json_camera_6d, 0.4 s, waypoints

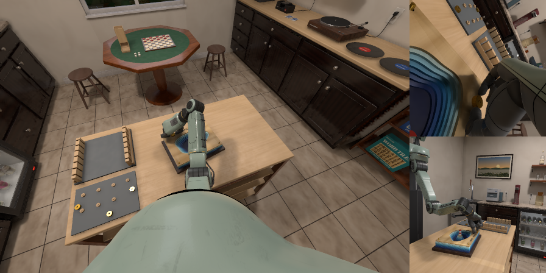R -192 -12 919, -19 31 93, -90 32 -29, 16, tips 22 31 129, 23 81 130, 8 52 89, -13 48 80. Base. Camera 796, 0 -59 -80
{"arm": {"position": [-0.192, -0.012, 0.919], "rotation": [0.388, 0.896, -0.216, -0.902, 0.321, -0.287], "gripper": 0.016, "thumb": [0.022, 0.031, 0.129], "index": [0.023, 0.081, 0.130], "middle": [0.008, 0.052, 0.089], "ring": [-0.013, 0.048, 0.080]}, "base": [0.000, 0.000, 0.000]}

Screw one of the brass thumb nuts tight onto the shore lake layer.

{"arm": {"position": [-0.192, -0.012, 0.919], "rotation": [0.374, 0.901, -0.219, -0.909, 0.310, -0.278], "gripper": 0.009, "thumb": [0.022, 0.036, 0.129], "index": [0.023, 0.075, 0.131], "middle": [0.007, 0.052, 0.089], "ring": [-0.013, 0.048, 0.080]}, "base": [0.000, 0.000, 0.000]}
